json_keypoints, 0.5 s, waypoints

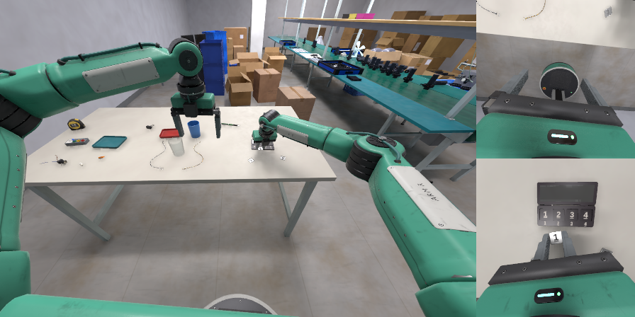R 823 -74 44, 35 8 -93, 21 -98 -1, 25. L 568 156 284, 0 0 -100, 0 -100 0, 110. Camera 140 6 564, 74 5 -67, 6 -100 0
{"right": {"points": [781.8, -83.5, 155.8, 818.8, -51.4, 43.9, 828.2, -95.8, 43.5]}, "left": {"points": [568.1, 155.6, 403.8, 567.9, 90.7, 283.8, 567.9, 220.7, 283.9]}}

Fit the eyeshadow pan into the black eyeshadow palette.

{"right": {"points": [823.2, -47.4, 145.8, 865.1, -23.3, 33.8, 866.5, -66.7, 33.4]}, "left": {"points": [568.1, 156.3, 403.6, 567.9, 91.3, 283.6, 567.9, 221.3, 283.7]}}
